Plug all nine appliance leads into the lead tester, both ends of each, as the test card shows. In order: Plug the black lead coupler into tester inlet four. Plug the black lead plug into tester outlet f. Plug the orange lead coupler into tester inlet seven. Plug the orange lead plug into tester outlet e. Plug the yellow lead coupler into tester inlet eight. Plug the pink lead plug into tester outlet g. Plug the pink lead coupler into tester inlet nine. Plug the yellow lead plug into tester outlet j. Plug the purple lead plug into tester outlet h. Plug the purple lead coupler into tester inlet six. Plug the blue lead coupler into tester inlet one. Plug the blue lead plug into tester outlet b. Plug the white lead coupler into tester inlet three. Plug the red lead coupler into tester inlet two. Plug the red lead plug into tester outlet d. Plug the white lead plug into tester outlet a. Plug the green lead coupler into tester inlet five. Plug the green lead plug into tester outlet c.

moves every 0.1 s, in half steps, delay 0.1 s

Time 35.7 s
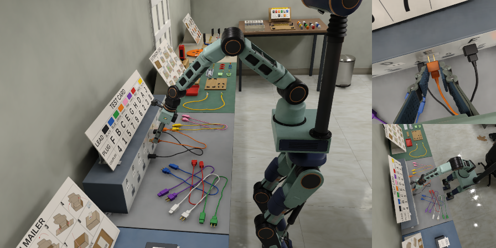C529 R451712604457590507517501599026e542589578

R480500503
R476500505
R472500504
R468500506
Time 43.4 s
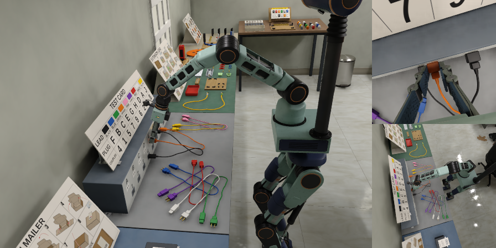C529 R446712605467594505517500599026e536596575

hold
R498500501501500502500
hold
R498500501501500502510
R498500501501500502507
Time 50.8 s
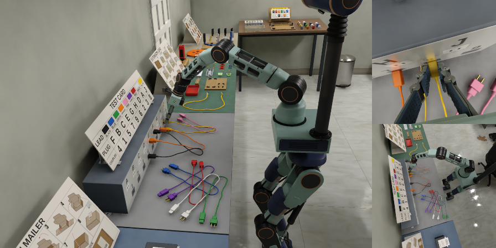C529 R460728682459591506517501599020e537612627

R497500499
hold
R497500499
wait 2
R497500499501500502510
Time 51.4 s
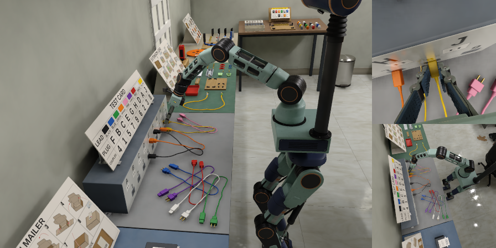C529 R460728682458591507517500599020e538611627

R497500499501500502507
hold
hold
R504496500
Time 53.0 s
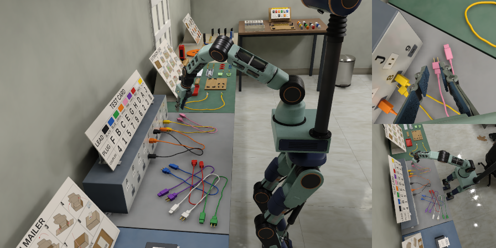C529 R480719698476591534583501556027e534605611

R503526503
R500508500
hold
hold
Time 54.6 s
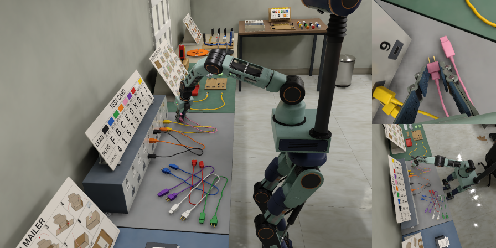C529 R479736700479591537587500549027e528620613

hold
hold
R500472500
R499442498500498500500
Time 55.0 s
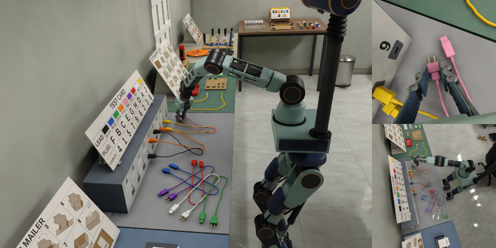C529 R479736699480591537587500549026e528620613

R498412488500486500500
R497396475500470500500e539414489
R496400446499458498500
R493418415499450498500
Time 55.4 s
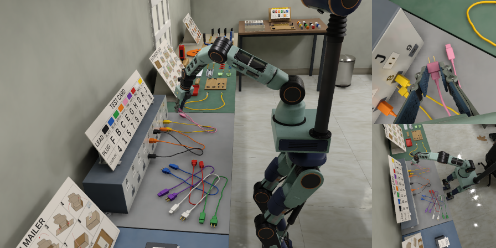C529 R478716696473590534579500562026e533606610

R491450392500446500500
R490480380498444501500
R487496372497444499500
R484502373497446499500
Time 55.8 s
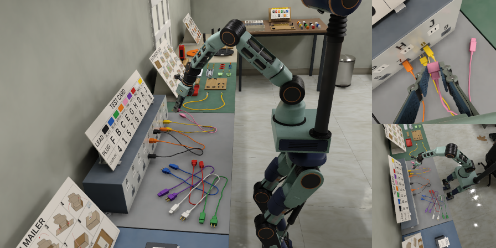C529 R476707671462590521548500588026e546587607

R468512384498454501500
R456520403498466501500e489506489
R451524440499480498500e471522485
R452522476e467530493
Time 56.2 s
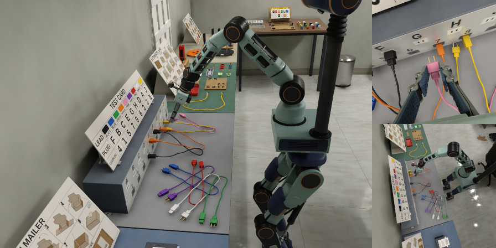C529 R469710648458591508519500598026e550584606

R463514499e476524499
R476504505e485516499
R482500505e491510499
R485498501e493508498
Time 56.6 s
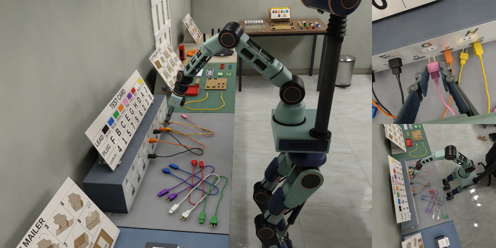C529 R461712647459591507517500598026e544589605

R492500501e496504500
R496500501e498502501
hold
hold
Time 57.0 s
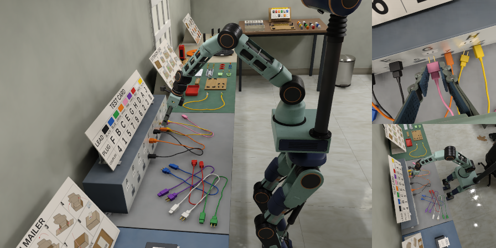C529 R460712648458591507518500598026e543590605

hold
R496500500
R492500501500498500500
R490500502
R488500502
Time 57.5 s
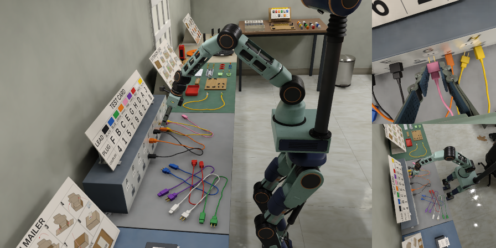C529 R459712648458591507517500599026e543591605

R488500502
R490500502
R488500502501500502500
R484500502
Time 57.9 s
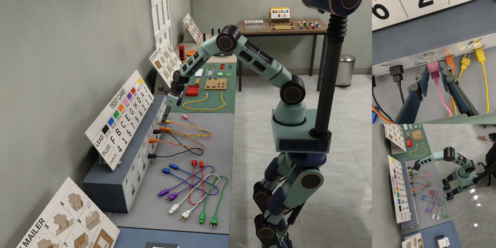C529 R457712648459591506516501599026e541592605

R478500504
R474500504
R470500505
R496504501500500500500
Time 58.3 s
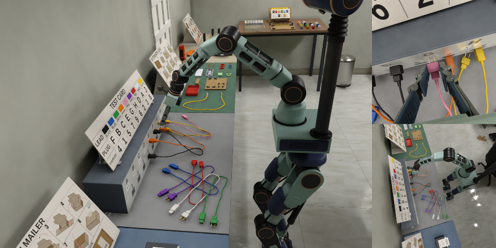C529 R457712648460592506516501599026e540593604

R496502501501500504500
hold
hold
hold
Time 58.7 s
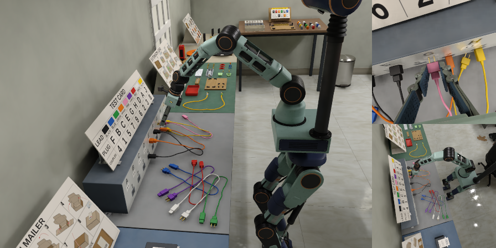C529 R457712648459591506516501599026e541592605

hold
R496498500501500504500
R502498499
R508498499
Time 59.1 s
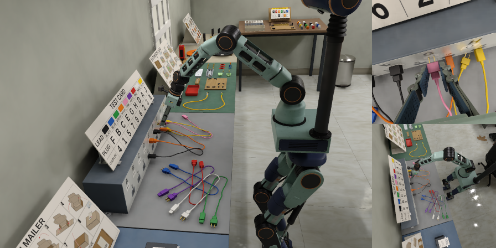C529 R457712648458591507516500599026e541592605

R515500499501502502500
R516500498501502504500
hold
R504500499
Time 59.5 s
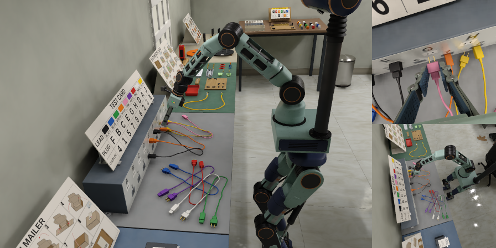C529 R460712648456590508517500598026e544589606

hold
hold
R500502500499500509500
R499504503500500517500
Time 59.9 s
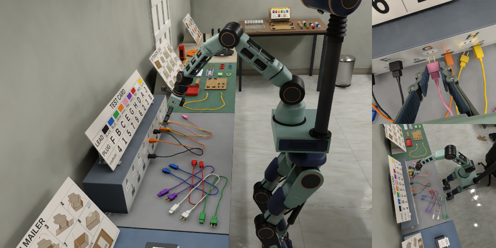C529 R460712647456589508517500598026e544589606

R500500504501500515500
R496498501
R493500498500498500500
R492502501
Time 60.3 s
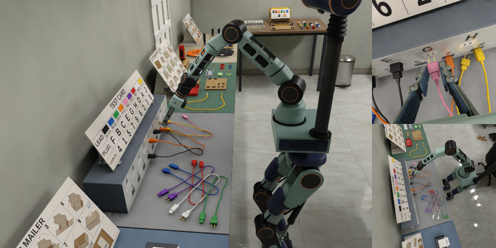C529 R459713648449586508517501599026e549588615

hold
hold
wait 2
R498498501
R494498502
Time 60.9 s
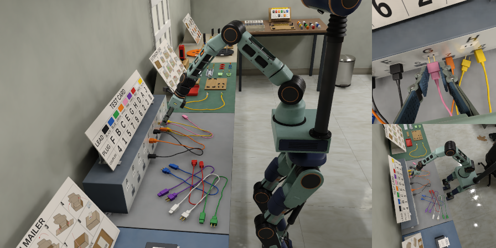C529 R459713648449586508517501599026e548588614

R492500501
R490500502502502499500
R490500502
R490500502
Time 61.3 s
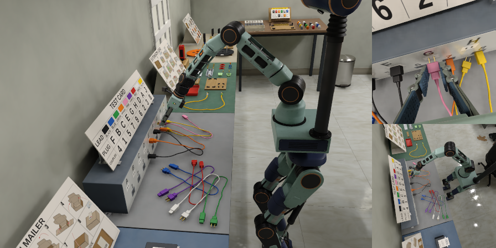C529 R457713648449586509517500599026e547589613

R488500502
R486500503
R484500504
R486500503
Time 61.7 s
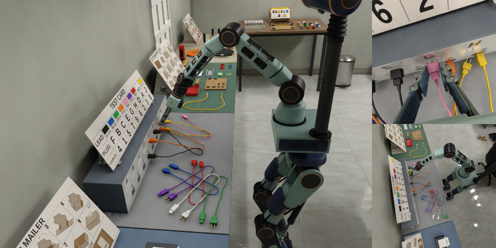C529 R455713648450586509517500598026e545590611

R484500504
R480500503501500502500
R476500505
hold
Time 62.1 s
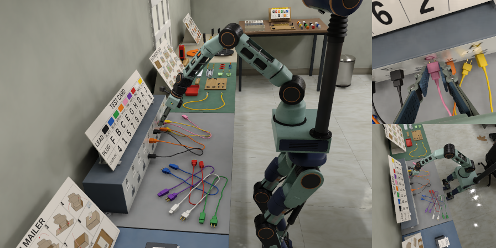C529 R455713648451587508517500599026e544591611

R490500502
R496500501
R500498500
hold
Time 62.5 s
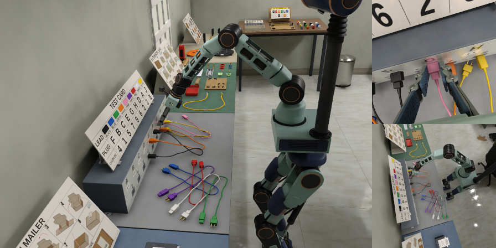C529 R454713649450586509517500599026e544591611

hold
R500498500500500500510
R503496501500500500507
R517478500
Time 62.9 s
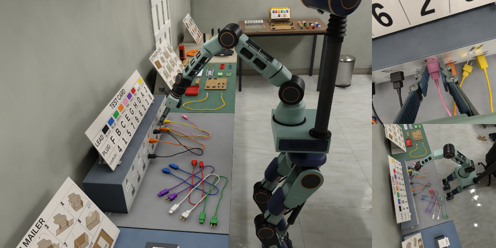C529 R454713649450586509517500599028e544591611

R537460507498502501500
R557452536500510500500
R570458570499520498500
R566480595498536494500
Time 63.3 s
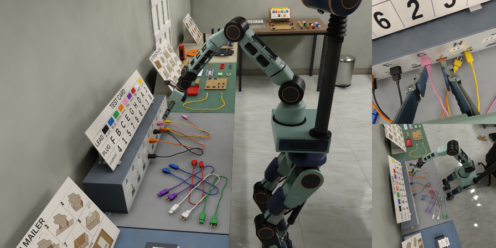C529 R463704654450586512522500597033e551584611

R560500612498548494500e480510482
R553512617498554494500
R553514621498556494500
R552522617495556493500
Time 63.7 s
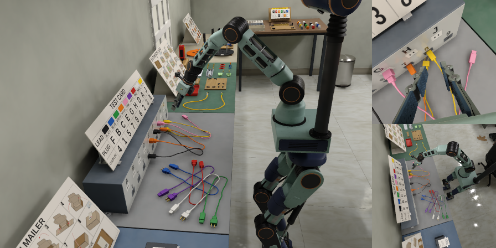C529 R476704679460588526556501583033e550585609

R549532610496554495500
R542556593499550496500
R532576571499544496500
R518576540499528498500
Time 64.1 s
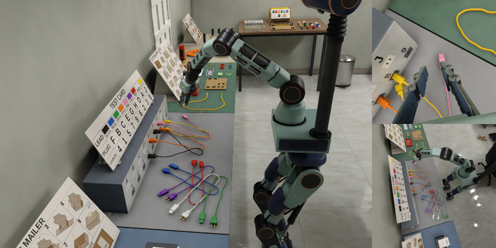C529 R487713701476590536584501555033e539598611

R505560513500512500500
R503532503
hold
R499500498
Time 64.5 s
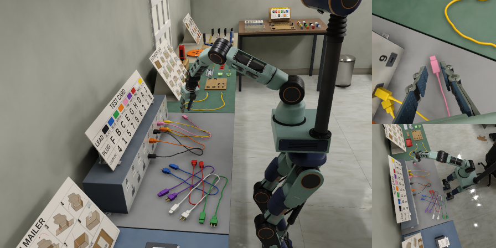C529 R488724705480591537588500547033e533609614

R499500498
R500506500500500500496
R498526505500498500500
R495548510
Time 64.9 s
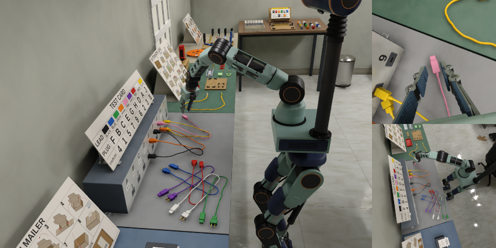C529 R488725705480591537588500547031e533609615

R495556510499498498500
R496550506
R498528501
hold
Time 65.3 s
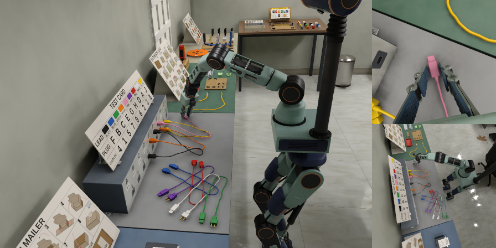C529 R487736707480591537588500548029e532616619

hold
R500500500
R500502500500500500471
R500500500
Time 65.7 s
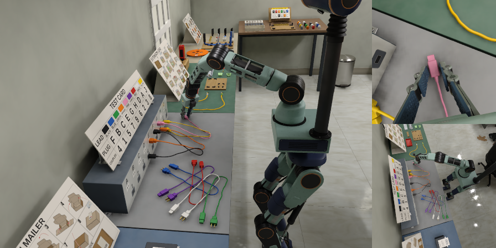C529 R487736706480591537588500548029e532617619

hold
hold
hold
hold
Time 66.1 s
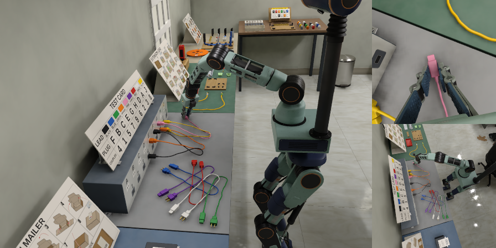C529 R487736706480591537588500548020e532617619

R501476491500496500500e503480486
R498454484500488500500
R489460483500464500500
R479482491500442500500
